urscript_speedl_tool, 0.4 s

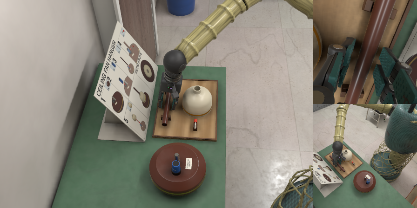R -43 1145 996, -17 99 2, -98 -17 12, 41. Camera 1181, -6 76 65, 100 8 0

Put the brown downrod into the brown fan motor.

speedl(in_tool([-0.001, 0.001, 0.003, -0.02, -0.01, 0.00]), a=5)
rq_move(253)
